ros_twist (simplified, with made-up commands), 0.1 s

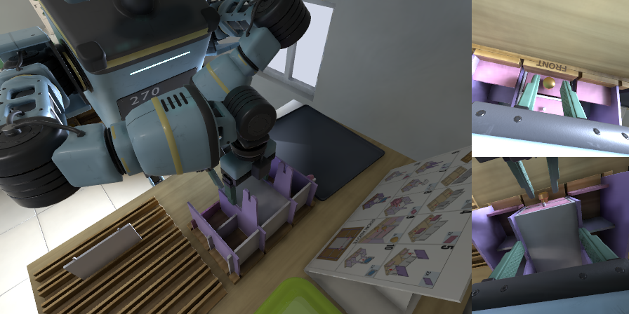R 517 -18 878, 0 0 -100, 0 100 0, 91. L 438 -15 804, 70 -1 -71, 1 100 0, 35. Base. Camera 746 -237 1322, -53 43 -73, 66 75 -4

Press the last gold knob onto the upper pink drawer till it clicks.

right_twist: {linear: {x: 0.000, y: 0.000, z: 0.000}, angular: {x: 0.00, y: 0.00, z: 0.00}}
right_gripper: {position: 0.091}
left_twist: {linear: {x: -0.054, y: 0.162, z: 0.029}, angular: {x: -0.01, y: 0.04, z: 0.00}}
left_gripper: {position: 0.035}
cmd_vel: {linear: {x: 0.000, y: 0.000}, angular: {z: 0.00}}
